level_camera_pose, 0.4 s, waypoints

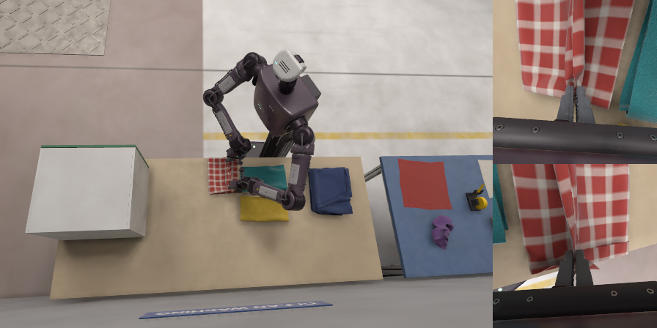R 80 1817 660, -41 90 -14, -91 -42 -5, 3. L 97 1817 482, -42 90 10, 91 42 5, 3. Base. Camera 2686, 10 94 33, 99 -10 0
R520954415459590486409458495003 L524954371458590510591542505003 B500500500

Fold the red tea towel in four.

R523956415451586485413450496000 L528956371450586510587549505001 B501500500
